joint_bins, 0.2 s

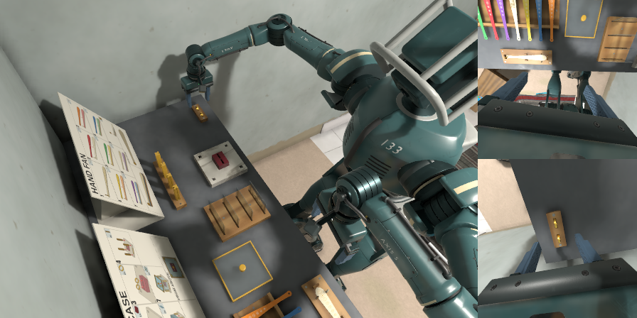R joints 83 76 -97 74 -88 76 -105, 438 -555 854, 1 0 -100, 97 22 1, 67. L joints 115 52 -87 130 116 -97 80, 307 172 1070, 0 0 -100, 0 -100 0, 110. Torso joints 370. Base. Camera 622 386 1768, -22 -55 -81, -95 32 4

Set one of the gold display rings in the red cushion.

135 124 110 116 136 119 124 155 128 128 128 128 128 128 128 255 127 128 128 128
